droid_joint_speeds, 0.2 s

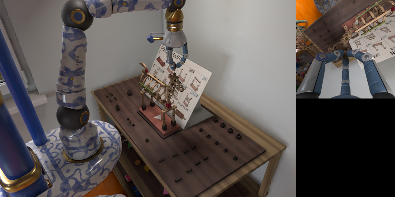R joints -26 14 -47 86 12 84 -43, 480 -82 395, 3 3 -100, 93 37 4, 10, tips 0 -14 146, 10 5 146, -12 7 146. Torso joints 510. Base. Camera -118 -703 833, 48 66 -57, 78 -62 -6

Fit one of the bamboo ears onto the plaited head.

[-0.04, 0.01, 0.00, 0.01, -0.06, -0.02, 0.05, 1.00, 0.000, 0.000, 0.000, 0.000, 0.000, 0.000, 0.000, 0.000, 0.000, 0.000, 0.000, 0.000, 0.00]
